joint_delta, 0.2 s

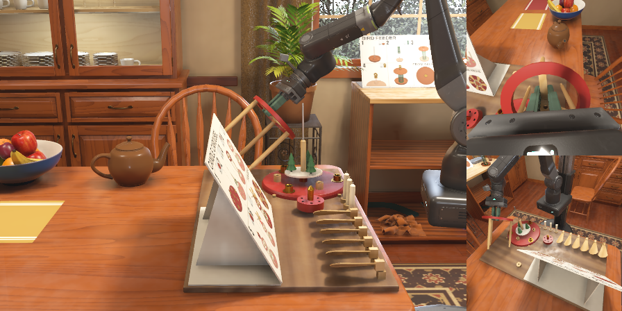R joints 9 29 86 53 34 -74, 646 -35 988, 67 34 -66, 45 -89 -1, 13. Torso joints 399. Base. Camera 375 1691 1382, 21 -93 -29, -98 -21 -1

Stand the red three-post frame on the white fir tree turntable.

R434494455245538794487 B500500500
